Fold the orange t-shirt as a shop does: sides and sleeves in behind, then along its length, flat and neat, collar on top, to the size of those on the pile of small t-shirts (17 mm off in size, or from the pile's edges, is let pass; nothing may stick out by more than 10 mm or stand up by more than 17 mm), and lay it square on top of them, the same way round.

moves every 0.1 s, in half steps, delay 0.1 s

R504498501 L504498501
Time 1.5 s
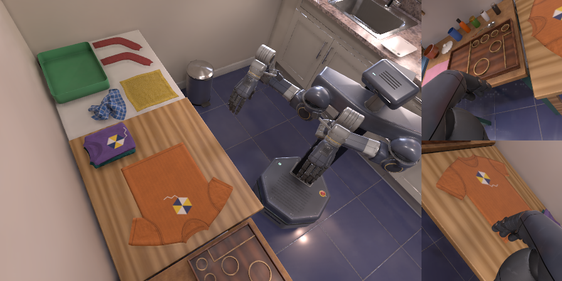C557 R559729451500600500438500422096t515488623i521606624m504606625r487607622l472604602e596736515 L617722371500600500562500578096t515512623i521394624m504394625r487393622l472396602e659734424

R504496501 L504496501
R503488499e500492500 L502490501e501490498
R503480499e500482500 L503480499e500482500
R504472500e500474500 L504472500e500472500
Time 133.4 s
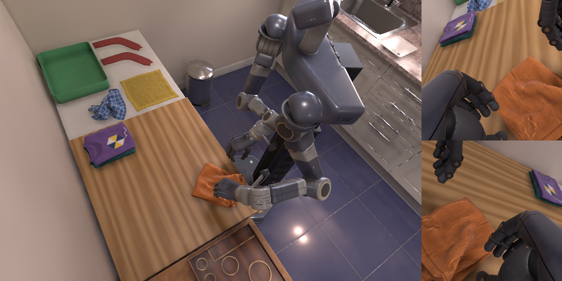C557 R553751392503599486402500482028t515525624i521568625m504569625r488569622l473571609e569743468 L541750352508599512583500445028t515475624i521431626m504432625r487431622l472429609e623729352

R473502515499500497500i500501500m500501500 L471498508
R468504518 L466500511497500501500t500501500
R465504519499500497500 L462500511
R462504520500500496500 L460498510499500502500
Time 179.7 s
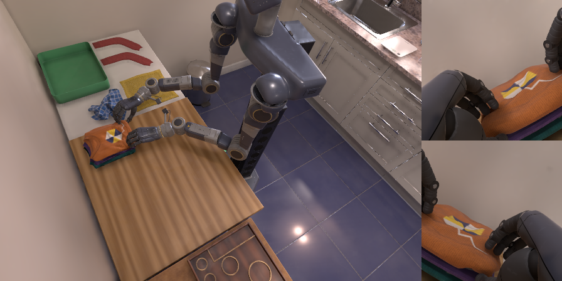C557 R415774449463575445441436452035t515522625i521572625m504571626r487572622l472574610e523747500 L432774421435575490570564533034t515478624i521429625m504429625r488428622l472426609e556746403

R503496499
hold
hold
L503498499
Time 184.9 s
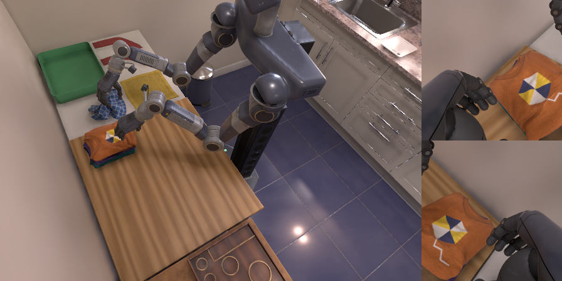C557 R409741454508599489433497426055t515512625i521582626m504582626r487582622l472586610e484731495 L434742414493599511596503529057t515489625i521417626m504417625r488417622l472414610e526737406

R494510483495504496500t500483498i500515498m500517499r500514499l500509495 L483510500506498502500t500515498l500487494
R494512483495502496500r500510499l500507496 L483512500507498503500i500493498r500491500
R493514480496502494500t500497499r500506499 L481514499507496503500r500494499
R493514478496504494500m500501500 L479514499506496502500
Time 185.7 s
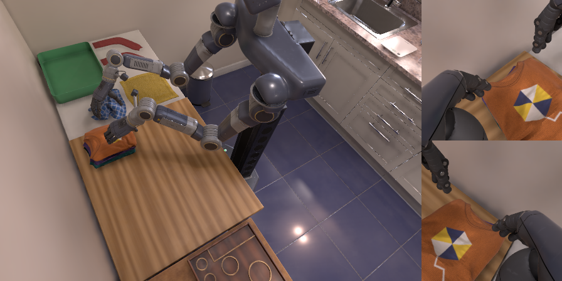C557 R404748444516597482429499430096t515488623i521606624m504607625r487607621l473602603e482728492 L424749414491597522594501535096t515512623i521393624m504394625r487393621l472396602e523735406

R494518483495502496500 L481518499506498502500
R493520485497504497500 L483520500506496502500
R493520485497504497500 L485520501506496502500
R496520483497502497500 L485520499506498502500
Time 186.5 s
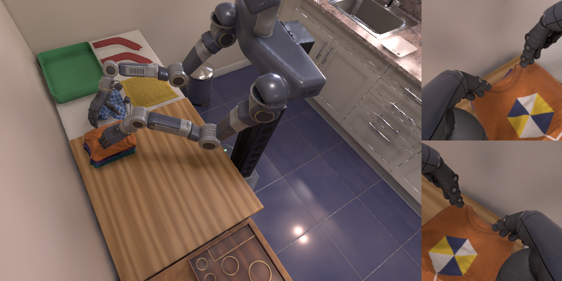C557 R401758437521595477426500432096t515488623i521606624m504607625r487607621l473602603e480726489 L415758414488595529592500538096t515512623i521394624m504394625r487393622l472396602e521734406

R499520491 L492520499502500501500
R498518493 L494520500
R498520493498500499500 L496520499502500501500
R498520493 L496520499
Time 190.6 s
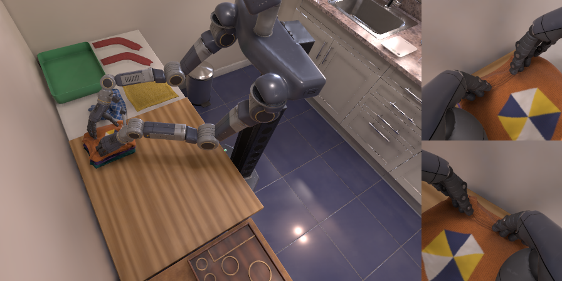C557 R397772432523594475426500433096t515488623i521606624m504606625r487607621l473602603e477723486 L410772413487594532593500538096t515512623i521394624m504394625r487393622l472396602e520732405

R499498497 L499500497
R499498497 L497498497
R497498497 L497498497
L499498497
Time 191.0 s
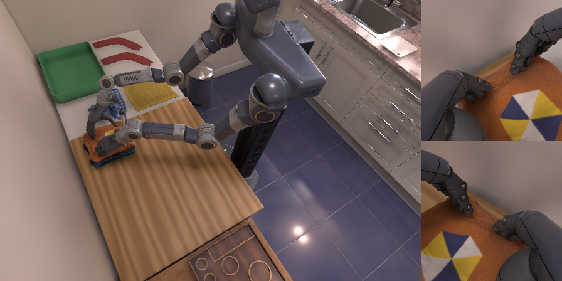C557 R396772432523594475426500433096t515488623i521606624m504606625r487607621l473602603e476722486 L409772413487594532593500538096t515512623i521394624m504394625r487393622l472396602e519732405

R501498498 L501498498
hold
R503498499 L503500499
hold
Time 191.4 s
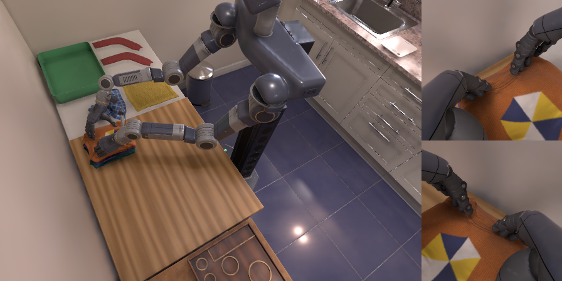C557 R395772431523594475426500433096t515488623i521606624m504606625r487607621l473602603e476721486 L408772412487594531593500538096t515512623i521394624m504394625r487393622l472396602e518731405

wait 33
R504500501
R504502501497500501500 L503502499
R503502499 L503504499499500502500
R503504499499500502500 L502504501
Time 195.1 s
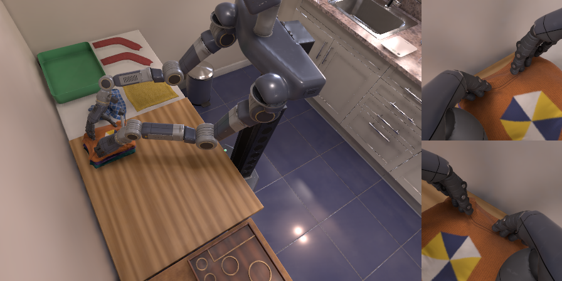C557 R395773431523594474426499433096t515488623i521606624m504606625r487607621l473602603e476721486 L408773412486594531593501538096t515512623i521394624m504394625r488393622l472396602e518732405

R504504500499500502500 L502502501499500504500
L502502501
R502502501499500502500
L503502499
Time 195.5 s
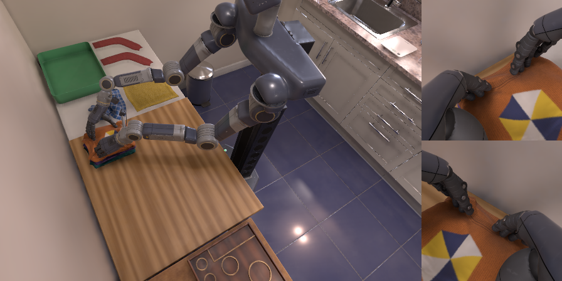C557 R395774431521594473426498433096t515488623i521606624m504606625r487607621l473602603e476722486 L408774412485594531593503538096t515512623i521394624m504394625r488393622l472396602e519732405

hold
R501500498 L501500498
R499500497 L499500497
R499498497 L497500497
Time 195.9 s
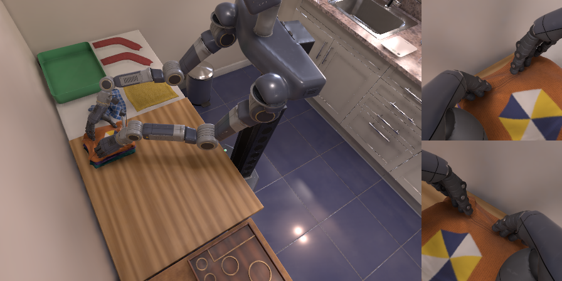C557 R395774431521594473426498433096t515488623i521606624m504606625r487607621l473602603e476721486 L408774412485594531593503538096t515512623i521394624m504394625r488393622l472396602e519732405

R497498497 L495498496m500499500
R498498495 L495498496
R498498495 L497500497
L499500497t501499500
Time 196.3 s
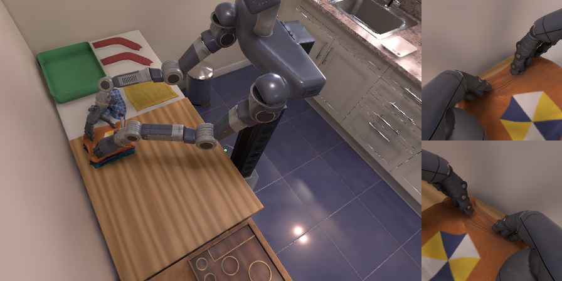C557 R394774430521594473426498433096t515487623i521606624m504606625r487607621l473602603e474720485 L406774411485594531593503538096t515513623i521394624m504394626r488393622l472396602e518731404

hold
Rt500501500
hold
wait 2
Lt499499500m500500499
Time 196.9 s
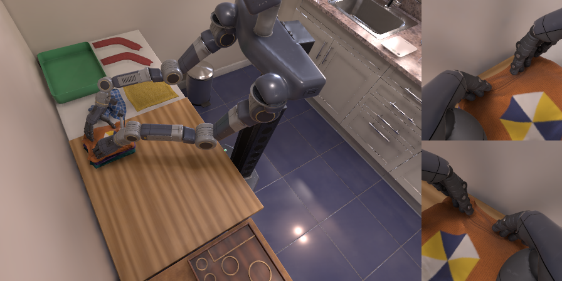C557 R394774430521594473426498433096t515488623i521606624m504606625r487607621l473602603e474719485 L406774411485594531593503538096t515512623i521394624m504394625r488393622l472396602e517731404

Rt500501500l499502499
Rt500502500 Lt499498500
Rl499502499 Lt500498500
Rt500504500 Lt500497500
Lt500497501m500500501
Rt500503501 Lr499499500
Rt500501501
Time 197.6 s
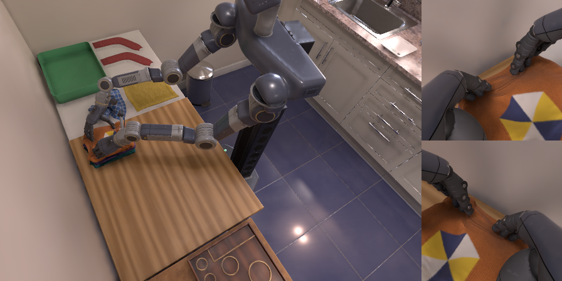C557 R394774430521594473426498433096t515491623i521606624m504606625r487607621l472604602e474719485 L406774411485594531593503538096t515509623i521394624m504394625r488393622l472396602e517731404

Lt500499500
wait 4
Rt501500500
hold
Lt501499501
hold
Lt501499500r500500499
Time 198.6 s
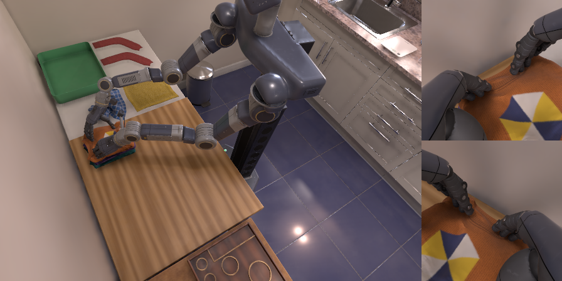C557 R394774430521594473426498433096t516492623i521606624m504606625r487607621l472604602e474719485 L406774411485594531593503538096t516509623i521394624m504394626r487393622l472396602e517731404

hold
hold
hold
Lt499500500r500500501
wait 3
Rt500501500
hold
hold
Rt499500500
hold
hold
R501498498 L501500498
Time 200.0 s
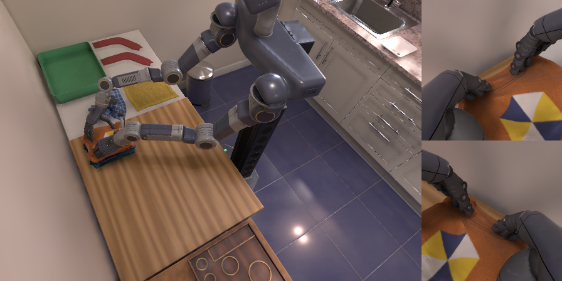C557 R394774430521594473426498433096t515492623i521606624m504606625r487607621l472604602e474719485 L406774411485594531593503538096t516509623i521394624m504394626r488393622l472396602e517731404

hold
R501498498 L499498497
R499498497 L499498497
R499498497t501500500 L499500497
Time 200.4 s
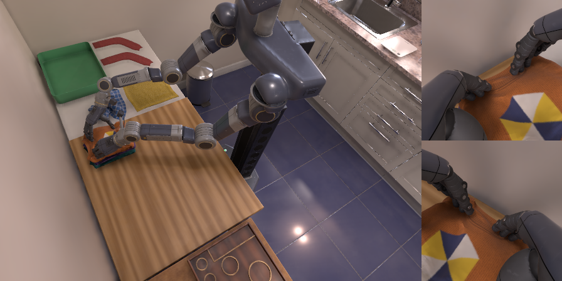C557 R393774430521594473426498433096t515492623i521606624m504606625r487607621l472604602e474719485 L406774411485594531593503538096t516509623i521394624m504394626r488393622l472396602e517731404

R499498497 L499500497
L499498497
R501498498 L499498497
hold
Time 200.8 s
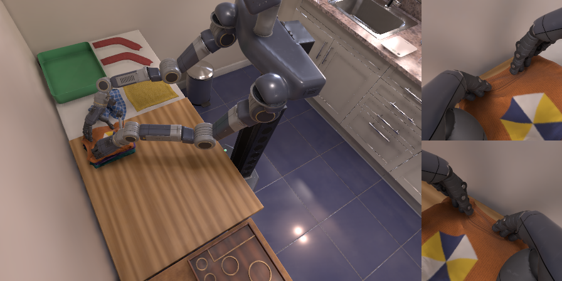C557 R392774430521594473426498433096t516491623i521606624m504606625r487607621l472604602e473717484 L405774410485594531593503538096t516509623i521394624m504394626r488393622l472396602e516730404

hold
Lr500500499
Rt499501500
hold
hold
Lt499499500
hold
Lr500499501
hold
Lr499500501
hold
hold
Lt500499500
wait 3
R504490500 L503492499r500500499
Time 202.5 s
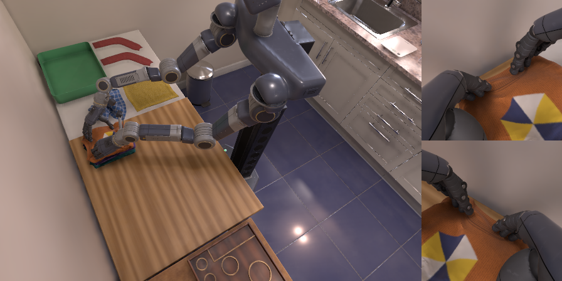C557 R392774429521594473426498433096t515492623i521606624m504606625r487607621l472604602e473717484 L405774410485594531593503538096t515508623i521394624m504394626r487393622l472396602e516730404

R504482501 L503484499
R504478501t500499500 L504478500t500501501
R504476501t500497500 L504474501t500503501
R504474500t500496500 L504472501t500504500
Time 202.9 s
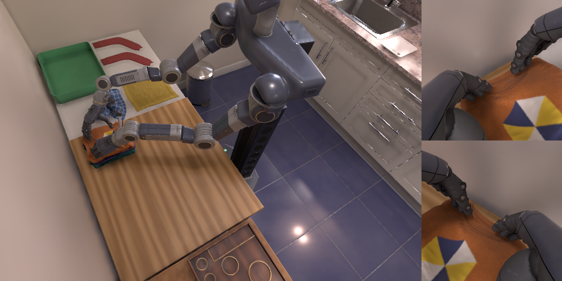C557 R392771429521594473426497433096t515492623i521606624m504606625r487607621l472604602e473718485 L405771410485594531592503538096t515508623i521394624m504394626r487393621l472396602e516730404

R506472500 L502472501
R506470502 L504470501
R505470504 L506470500r500500501
R506468507502498501500 L511468500498500499500
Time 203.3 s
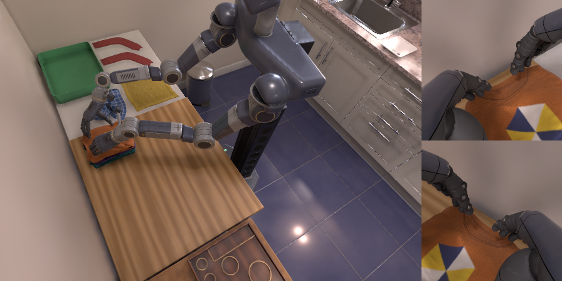C557 R393764430521594473426497433096t515488623i521606624m504606625r487607621l472604602e474719485 L405764410485594531593503538096t515512623i521394624m504394626r487393621l472396602e516730404

R508468512503498503500 L516468502496502499500
R511466517503498503500 L520468503494502498500
R514466520505498504500 L525468503494502498500
R517468522507498505500 L529468502493504495500
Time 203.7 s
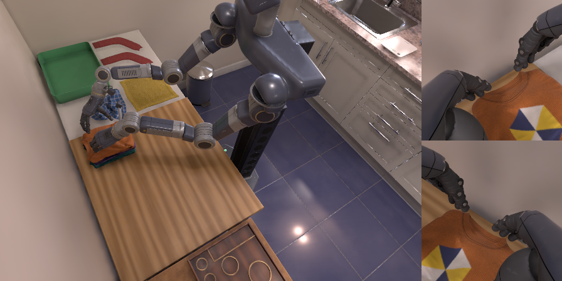C557 R394757433519595476427497432096t515488623i521606624m504606625r487607621l472604602e475721487 L409758411486595528593503537096t515512623i521394624m504394626r487393622l472396602e517731405

R519468524507496505500 L532468501493504495500
R516470525507496505500 L532470501493504497500
R516472525507496505500 L531472503493504497500
R516474525505496504500 L531474503493502495500
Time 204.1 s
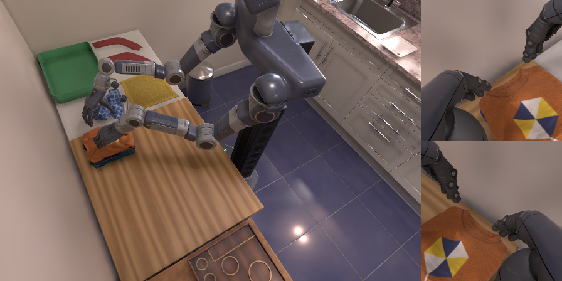C557 R397752438516597481429498430096t515488623i521606624m504606625r487607621l472604602e477723489 L414752411489597523594502534096t515512623i521394624m504394626r487393622l472396602e518732405

R517476523505496504500 L529476502493502495500
R517478523505496504500 L529478502494504498500
R519480524505498504500 L531480503494504498500
R519480524505498504500 L533482504493502495500
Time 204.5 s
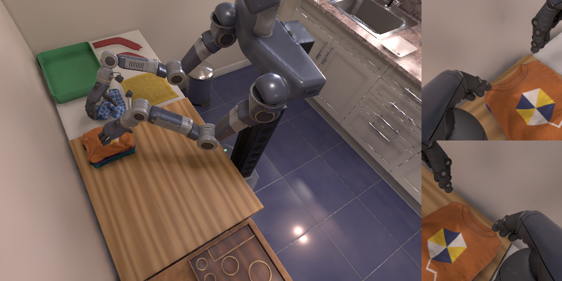C557 R400746443514598485431498428096t515488623i521606624m504606625r487607621l472604602e478725491 L421747411492598518595502532096t515512623i521394624m504394626r487393622l472396602e520733405

R519480524505496504500e503504516 L531482503495502496500
R517484523505496504500 L531482503494504498500
R517486522505498504500 L531486503494504498500
R518486520505498504500 L528488504495502496500
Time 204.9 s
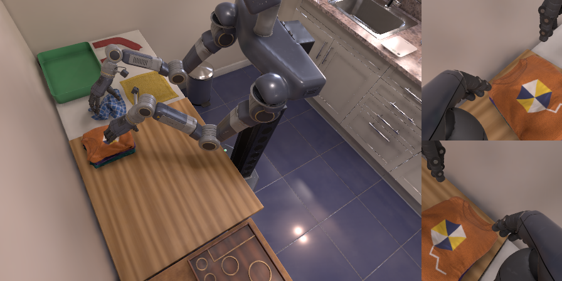C557 R404742450510599489432499426096t515488623i521606624m504606625r487607621l472604602e481728494 L428742412494599513595501530096t515512623i521394624m504394626r487393622l472396602e522734405

R516488521506498502500 L526488504497502497500
R514492518504498501500 L523490502496502499500
R512492513 L521494501496502499500
R508494507502500501500 L513496501
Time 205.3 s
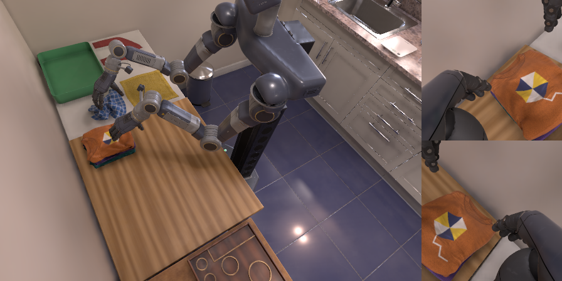C557 R407740454508599492433500425096t515488623i521606624m504606625r487607621l472604602e482729496 L433740413496599510596501528096t515512623i521394624m504394626r487393622l472396602e524735405

hold
L503498499
hold
hold
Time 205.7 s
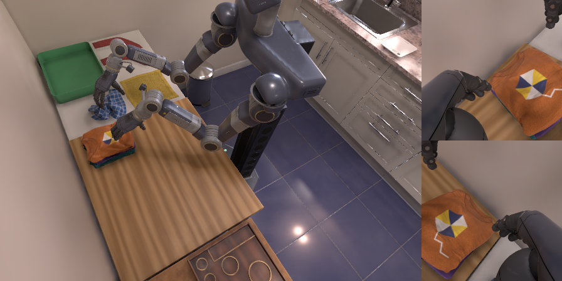C557 R407740455508599493433500426096t515488623i521606624m504606625r487607621l472604602e482729496 L434740413497599510596500528096t515512623i521394624m504394626r487393622l472396602e524735405

hold
hold
hold
hold
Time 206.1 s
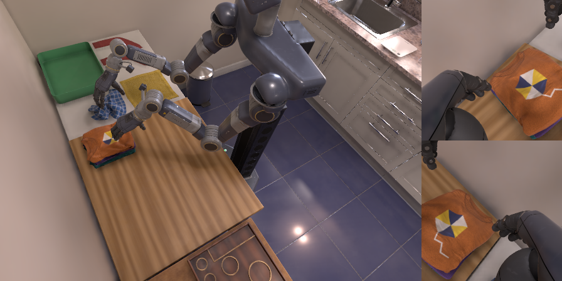C557 R407740455508599493433500426096t515488623i521606624m504606625r487607621l472604602e482729496 L434740413497599510596500528096t515512623i521394624m504394626r487393622l472396602e524735405

hold
hold
hold
hold
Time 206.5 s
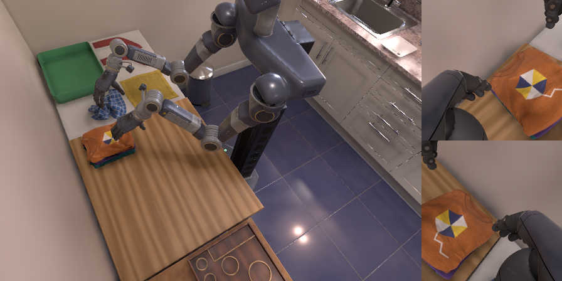C557 R407740455508599493433500426096t515488623i521606624m504606625r487607621l472604602e482729496 L434740413497599510596500528096t515512623i521394624m504394626r487393622l472396602e524735405

done
